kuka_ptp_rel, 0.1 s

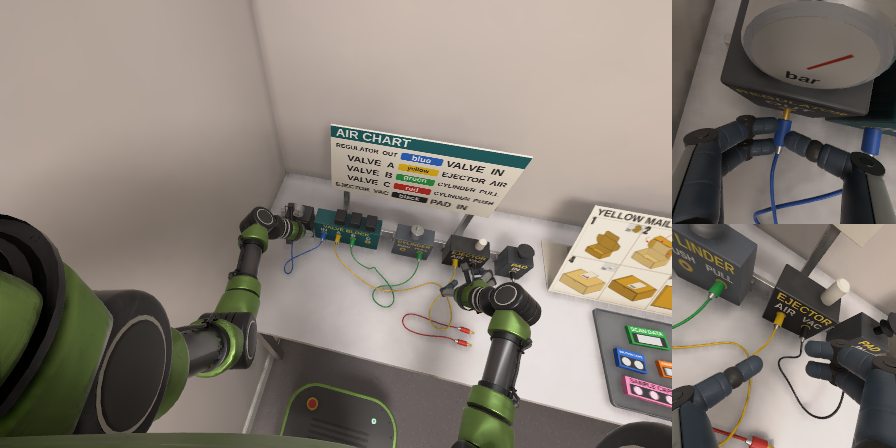R joints 15 -7 98 34 -80 28, 534 -259 116, 71 -6 -71, 36 -83 42, 40, tips 0 -29 129, 12 28 131, -12 28 130. L joints 15 10 68 47 -67 58, 602 276 42, 43 6 -90, 14 -99 0, 5, tips 0 9 127, 12 -13 133, -12 -14 130. Torso joints 822. Base. Camera 100 17 964, 52 13 -84, 24 -97 0

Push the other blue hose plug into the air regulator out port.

R: GRIP(39.9)
L: GRIP(0.0)
L: SET_thumb({thumb_x 0.0, thumb_y -1.1, thumb_z -1.1})
L: SET_middle({middle_x 0.0, middle_y 1.0, middle_z 0.0})
